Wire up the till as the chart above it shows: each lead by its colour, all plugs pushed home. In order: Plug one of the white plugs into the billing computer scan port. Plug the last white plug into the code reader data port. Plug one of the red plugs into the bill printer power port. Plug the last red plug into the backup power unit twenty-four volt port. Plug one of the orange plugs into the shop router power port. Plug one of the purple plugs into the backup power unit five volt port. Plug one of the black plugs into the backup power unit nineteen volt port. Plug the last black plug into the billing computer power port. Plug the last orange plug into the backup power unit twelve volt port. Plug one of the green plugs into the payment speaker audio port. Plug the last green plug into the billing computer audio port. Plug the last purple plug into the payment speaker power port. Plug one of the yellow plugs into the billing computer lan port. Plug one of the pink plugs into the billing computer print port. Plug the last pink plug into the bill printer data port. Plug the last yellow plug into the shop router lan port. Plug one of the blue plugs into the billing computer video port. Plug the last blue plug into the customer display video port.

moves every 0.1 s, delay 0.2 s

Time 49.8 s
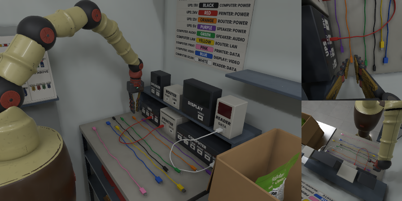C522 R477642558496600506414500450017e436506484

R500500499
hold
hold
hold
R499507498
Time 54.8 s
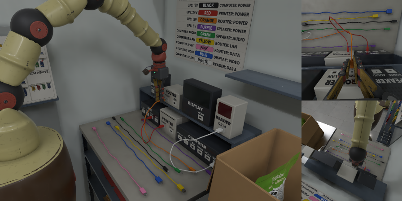C522 R514610526506600504445500584011e446486460

R501497499
R504497500
R505498501
R504499501
R503498501
R504498502
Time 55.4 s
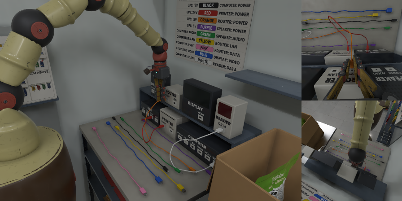C522 R515610527506600504445500584011e447487461

R507498503
R509498504
R511498506
R512498507
R510498505
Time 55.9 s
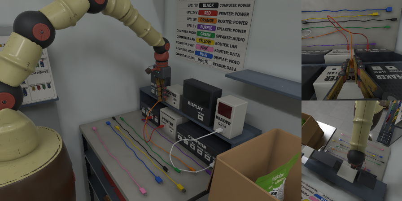C522 R517610528505600503445500584011e449490462

R508498504
R504498501
R499498499
hold
hold
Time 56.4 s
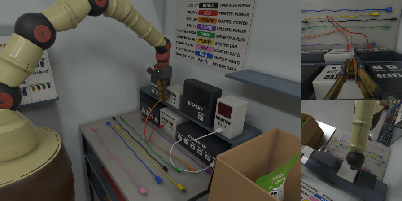C522 R518610528504600503445500584011e449490462

hold
R500497499500500499510
R500497499500500499509
hold
hold
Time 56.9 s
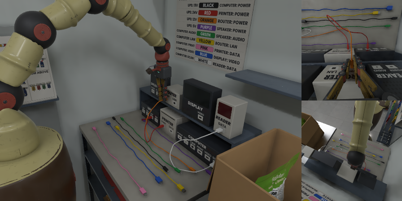C522 R518610528505600503445501584011e448489462

R499498498501500500500
hold
hold
hold
hold
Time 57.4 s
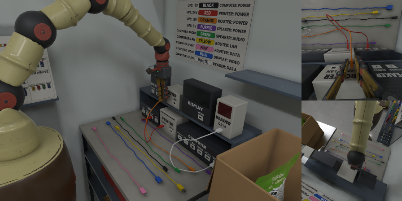C522 R518610529506600504445500584020e448489462

hold
R500498498
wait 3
R494490496
R487482492
R477484489499495499500
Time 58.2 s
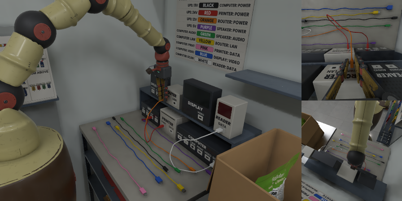C522 R518610528506600504445500584020e448489462

R469493486498489499500
R465503489498481498500
R467507494498475498500
R471514501498472498500
R475517507498471498500
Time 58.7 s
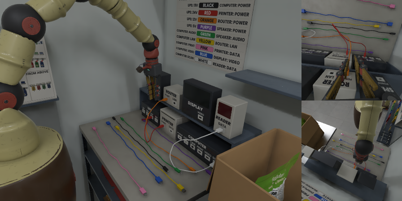C522 R502607523508600503426504567020e437479457

R478521512498471498500
R481521516499472498500
R483523517499472498500
R485523518500472498500
R487522520501472497500
